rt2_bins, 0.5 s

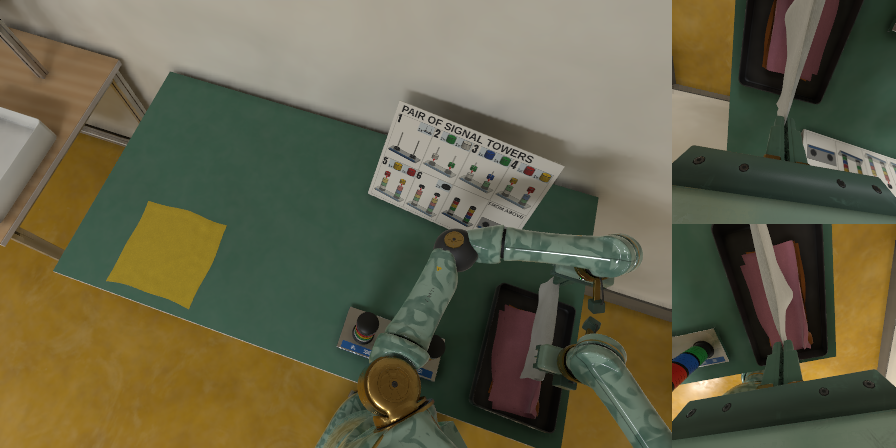R 431 113 999, 1 -1 -100, 71 -71 1, 2. L 578 254 997, -1 1 -100, -70 71 1, 2. Base. Camera 6 279 2005, 16 31 -94, 89 -46 0

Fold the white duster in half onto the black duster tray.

0 128 128 128 128 128 128 247 128 128 128 128 128 128 245 130 125 126
